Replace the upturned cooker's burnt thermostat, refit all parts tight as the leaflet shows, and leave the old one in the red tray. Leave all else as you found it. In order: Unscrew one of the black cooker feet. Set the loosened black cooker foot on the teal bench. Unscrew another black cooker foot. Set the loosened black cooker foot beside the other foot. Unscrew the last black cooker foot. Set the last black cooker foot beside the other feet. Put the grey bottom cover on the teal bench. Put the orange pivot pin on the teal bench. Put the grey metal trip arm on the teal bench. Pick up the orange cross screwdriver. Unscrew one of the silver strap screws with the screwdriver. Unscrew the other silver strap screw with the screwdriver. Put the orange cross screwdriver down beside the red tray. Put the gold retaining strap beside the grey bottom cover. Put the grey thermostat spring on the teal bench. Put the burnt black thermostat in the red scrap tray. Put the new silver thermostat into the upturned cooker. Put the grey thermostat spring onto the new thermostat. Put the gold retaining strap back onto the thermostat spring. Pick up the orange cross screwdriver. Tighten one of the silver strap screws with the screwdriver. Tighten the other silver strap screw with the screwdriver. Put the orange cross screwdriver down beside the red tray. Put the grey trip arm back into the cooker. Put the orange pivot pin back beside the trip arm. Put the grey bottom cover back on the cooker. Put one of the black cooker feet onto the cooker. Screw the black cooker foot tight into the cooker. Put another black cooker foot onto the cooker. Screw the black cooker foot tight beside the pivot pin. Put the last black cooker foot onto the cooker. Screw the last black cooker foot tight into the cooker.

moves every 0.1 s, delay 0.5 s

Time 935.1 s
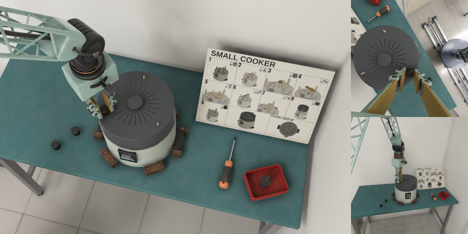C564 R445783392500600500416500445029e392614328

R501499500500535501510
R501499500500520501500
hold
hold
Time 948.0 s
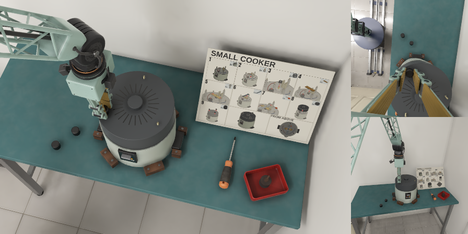C564 R445783391500600500535500594028e392614328

R500500501501542500500
R501500501501542500500
R501500501501541500500
R501500501500541500500
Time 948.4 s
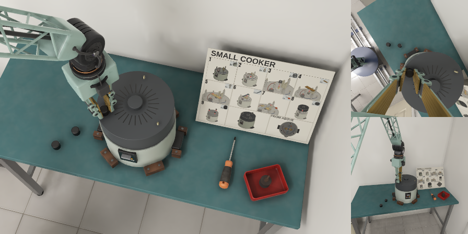C564 R445783391500600500583500556028e392614329

R501500501500541500500
R501500501501541500500
R501500501501542500500
R501500501501542500500
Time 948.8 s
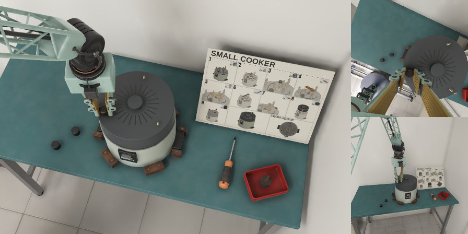C564 R445783391500600500600500497028e392614328

R501500501500541500500
R501500501500541500500
R502500501501541500500
R502500501501541500500
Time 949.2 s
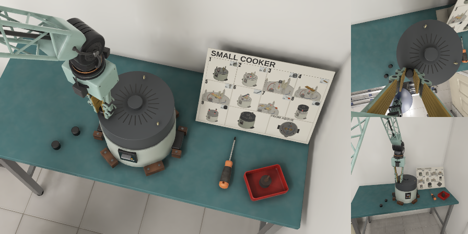C564 R445783391500600500580500440028e392614329

R502500500500541500500
R502500500501541500500
R502500500501542500500
R501500500500542500500
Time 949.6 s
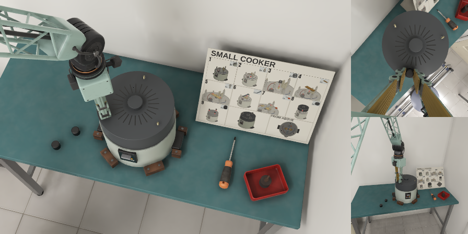C564 R445783391500600500530500405028e392614329

R501500500500541500500
R501500500500541500500
R502500500500541500500
R501500499500541500500
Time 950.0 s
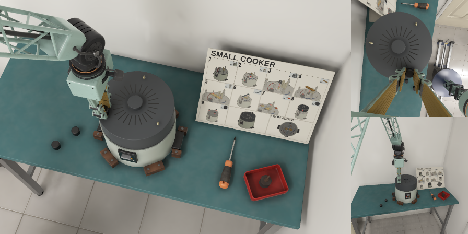C564 R445783392500600500470500405028e392614329

R501499499500540500500
R501499499500536500500
R501499499500531500500
R501500500500527500500
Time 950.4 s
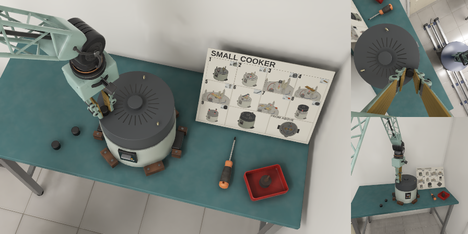C564 R445783392500600500420500440028e392614329

R501500501500523499500
R501500501500518500500
R501500501500515500500
R501500500500511500500
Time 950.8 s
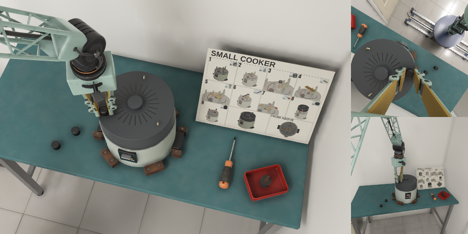C564 R445783391499600500401500489029e392614328

R501499500500508499500
hold
hold
R501500500500501500514
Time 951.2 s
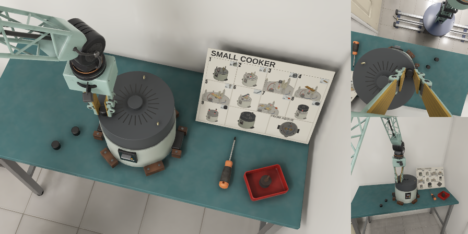C564 R445783391500600500402499519029e392614328

hold
R501499500500500500500
hold
hold
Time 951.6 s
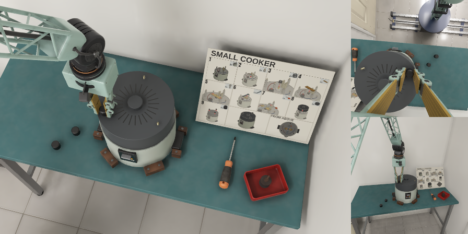C564 R445783391500600500404500528029e392614328

hold
R499501500500500500460
R499501500500500500460
R500500500500500500460
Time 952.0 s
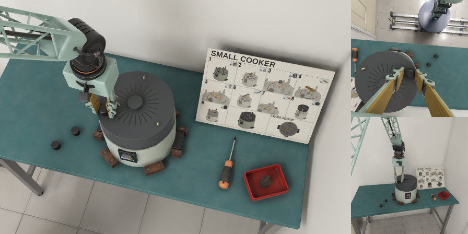C564 R445783391500600500404500528043e392614328

hold
R500500500500500500467
hold
R501500501500502500500
R501500501500507500500
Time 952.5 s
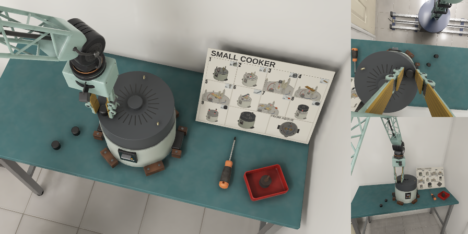C564 R445783391500600500404500529039e392614328

R501500500500510500500
R500500500500510500500
R500500500500508500500
R500500500500505500500
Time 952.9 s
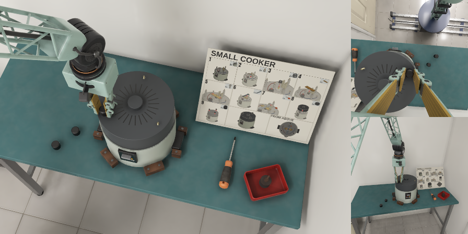C564 R445783391500600500404500529029e392614328

hold
hold
R500500500500501500515
hold
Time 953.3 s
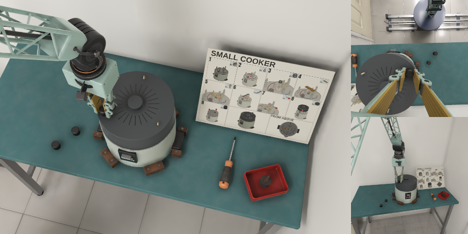C564 R445783392500600500408500540028e392614329

hold
hold
hold
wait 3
R500485500
